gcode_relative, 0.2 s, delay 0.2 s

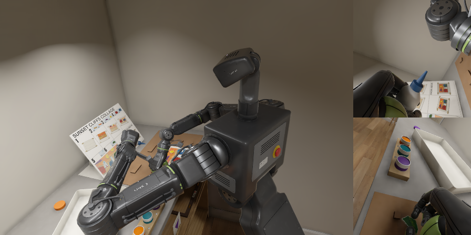R 378 154 23, -13 -4 -99, -16 99 -2, 6, tips 18 31 106, 18 61 108, 6 44 64, -10 41 58, -21 41 53. L 510 228 214, 75 -7 -66, -40 74 -54, 5, tips 15 -34 123, 21 -55 125, 4 -52 124, -12 -51 121, -27 -61 109. Base. Camera -343 599 769, 70 -56 -44, -65 -75 -9

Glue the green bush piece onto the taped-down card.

T1 G91 G1 X12.6 Y-25.3 Z1.0 A0.1 B-1.2 C-7.5 S0.0
T2 G91 G1 X0.1 Y-0.3 Z0.0 A0.0 B0.0 C0.0 S0.0
